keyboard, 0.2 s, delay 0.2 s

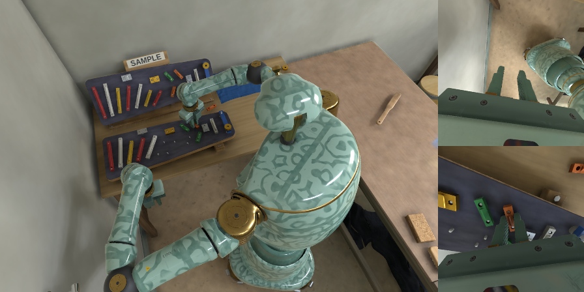R -167 1047 807, 0 100 0, 67 0 74, 13. L -279 948 378, 0 100 0, 95 0 30, 27. Base. Camera 1120, -4 84 54, 100 5 0

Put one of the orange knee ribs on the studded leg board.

R> z14
